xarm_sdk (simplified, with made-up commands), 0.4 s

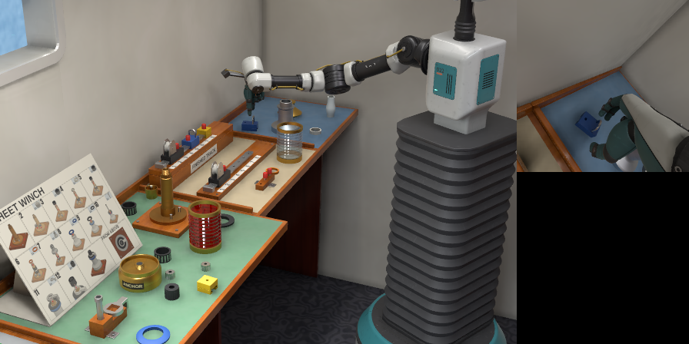R 301 -732 94, 1 1 -100, -66 -75 -1, 50, tips 15 14 124, 24 80 125, 6 79 125, -10 40 66, -22 39 60. Base. Camera 2020 1463 1113, -57 -71 -42, -78 63 0
arm.set_servo_cartesian([300.6, -732.1, 94.0, -179.5, -0.1, -41.0])
arm.set_gripper_position(447)
arm.move_thumb(15.0, 14.1, 124.4)
arm.move_index(23.8, 79.8, 125.0)
arm.move_middle(6.0, 79.3, 125.0)
arm.move_ring(-9.7, 40.0, 65.8)
arm.move_little(-21.7, 38.9, 59.6)
base.move(0.0, 0.0, 0.0)

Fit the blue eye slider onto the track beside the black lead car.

arm.set_servo_cartesian([278.7, -750.5, 85.5, -179.9, -0.1, -46.5])
arm.set_gripper_position(449)
arm.move_thumb(14.9, 13.7, 124.3)
arm.move_index(23.9, 80.1, 125.2)
arm.move_middle(6.0, 79.0, 125.2)
arm.move_ring(-9.7, 40.5, 65.4)
arm.move_little(-21.4, 38.9, 59.3)
